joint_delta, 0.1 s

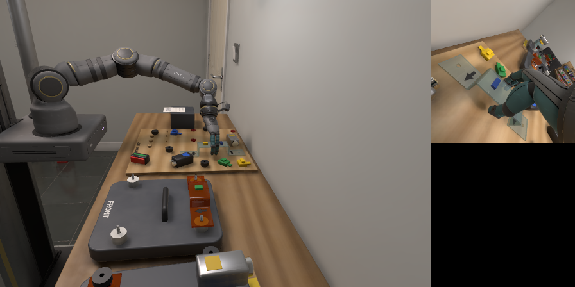R joints -30 72 -57 61 18 63 84, 602 -77 36, 0 0 -100, 3 -100 0, 49, tips 13 10 105, 18 72 106, 4 72 105. Torso joints 578. Base. Camera 478 -911 424, 14 90 -40, 99 -14 5

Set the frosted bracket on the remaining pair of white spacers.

R499500500500500500501504t500496500i500501500m500501500 B500500500
